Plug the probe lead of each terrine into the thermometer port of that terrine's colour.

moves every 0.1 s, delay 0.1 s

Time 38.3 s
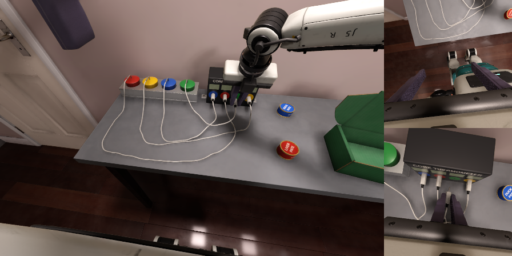C550 R541589352504594534599500487014e590505280 L462509277500600500599500487128e398473254

R506510514
R501504508
hold
hold
hold
R500500503
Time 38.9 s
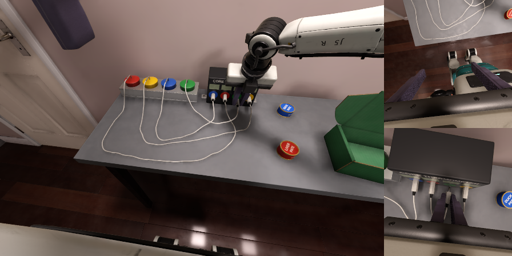C550 R542592356505594534599500487014e589508281 L462509278500600500599500487128e398473254

R501500505500499500500
R501500508
R501500509
R501500507501500500500
hold
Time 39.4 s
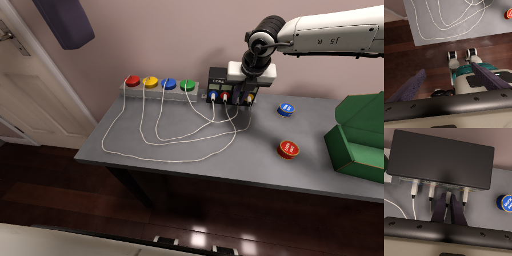C550 R543592359505594534599499487014e588509282 L462509278500600500599500487128e398473254

hold
hold
R501499506
R501499510501500500500
R501500513502500500500
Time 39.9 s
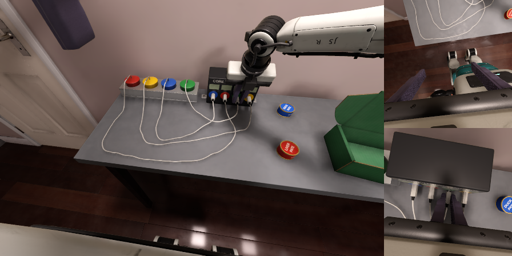C550 R543592360505594534599500488014e587510283 L462509278500600500599500487128e398473254

R502500514504500500500
R501500510
hold
hold
R501499512
R502499514
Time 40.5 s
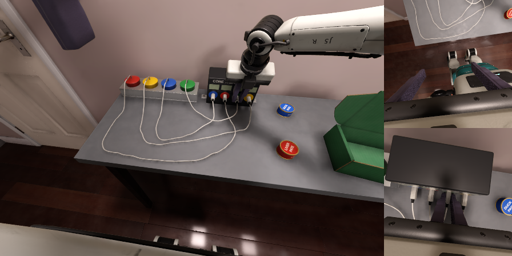C550 R543592362505594534599499487014e587511284 L462509278500600500599500487128e398473254

hold
R502499513
R501500509
R500500505502500501500
R500500501
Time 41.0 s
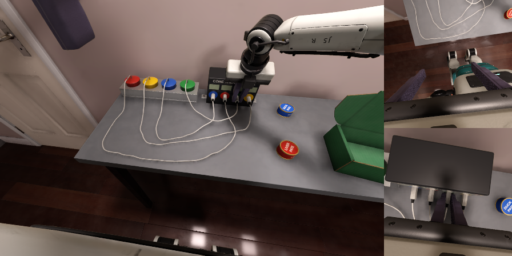C550 R543592362505594534599499487014e587511283 L462509278500600500599500487128e398473254

R499500499500500500500
hold
R499500499
hold
hold
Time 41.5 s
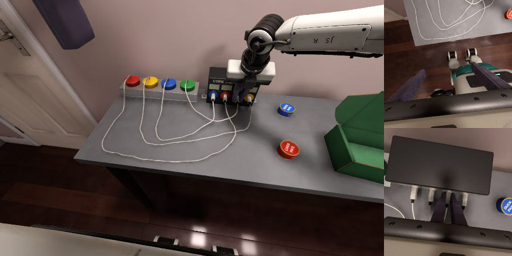C550 R543592361505594534599499487014e587510283 L462509278500600500599500487128e398473254

R499500499500499500521
R500500500
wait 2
R500499499
R500496498
R499487495
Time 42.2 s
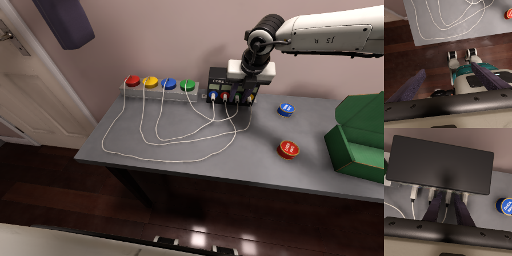C550 R543591361505594534599500488035e588510283 L462509277500600500599500487128e398473254

R498478490
R497468481e507478487
R497463471e510473482
R496464464e512474480
R496469463
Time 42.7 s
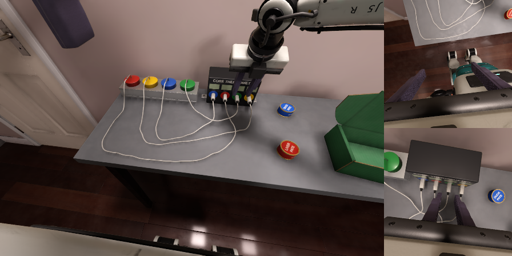C550 R542576351505594535599500488035e591501277 L462509278500600500599500487128e398473254

R496476470
R497484479
R499492489
hold
hold
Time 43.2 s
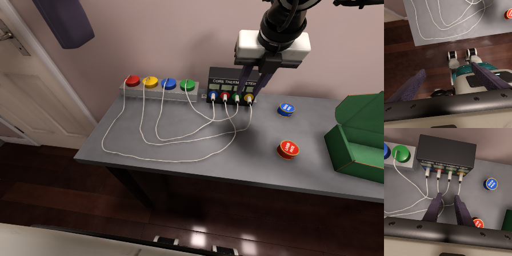C550 R540567339505594534599500488035e596493270 L462509278500600500599500487128e398473254

hold
hold
hold
hold
hold
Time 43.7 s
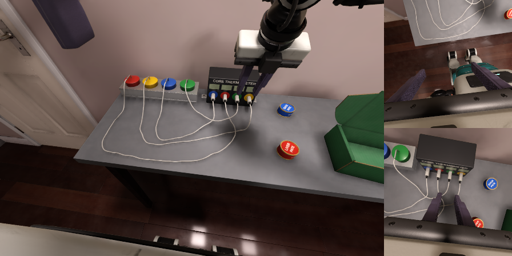C550 R540567339505594534599499488035e595493270 L462509277500600500599500487128e398473254

hold
hold
hold
hold
hold
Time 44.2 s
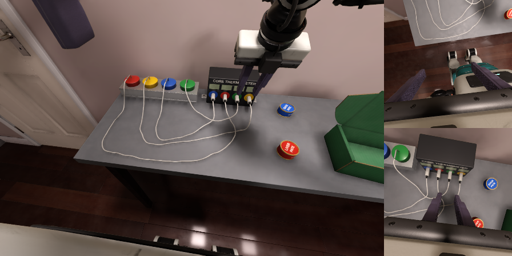C550 R540567339505594534599499488035e595493270 L462509277500600500599500487128e398473254

done
